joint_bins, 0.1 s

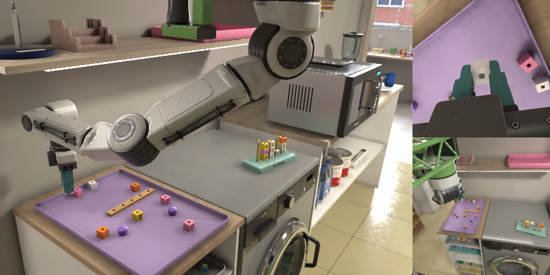R joints -56 54 61 59 -45 -92 -63, 865 244 88, 0 0 -100, 94 -33 0, 23. Torso joints 579. Base. Camera -82 704 624, 62 -70 -35, -74 -67 3

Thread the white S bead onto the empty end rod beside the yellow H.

126 123 132 145 129 122 116 39 129 128 128 128
